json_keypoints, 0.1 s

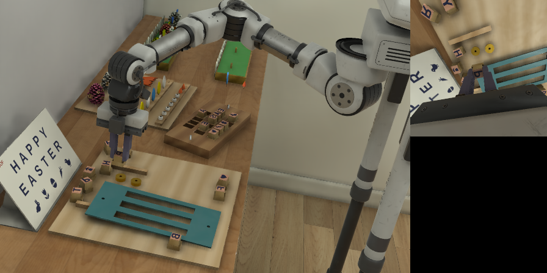R 760 135 900, 1 1 -100, -99 12 -1, 20. Base. Camera 466 1363 1661, 7 -88 -48, -98 -15 13
{"arm": {"points": [759.5, 133.9, 1019.8, 780.1, 132.4, 899.9, 740.6, 137.0, 899.6]}, "base": [0.0, 0.0, 0.000]}

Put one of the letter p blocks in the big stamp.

{"arm": {"points": [740.5, 77.0, 1020.8, 755.0, 74.7, 900.8, 725.6, 78.9, 900.8]}, "base": [0.0, -0.1, 0.000]}
